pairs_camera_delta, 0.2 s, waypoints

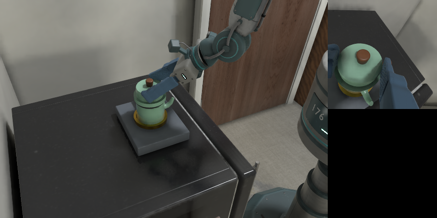R -26 -87 858, -75 27 61, 29 -68 67, 74. Base. Camera 635, 0 -77 -64

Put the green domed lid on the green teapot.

position x=+0 y=+2 z=+1 rotation rx=-0.1 ry=+0.0 rz=+0.0 grip=-10 | base forward=+0 left=+0 turn_left=+0.0
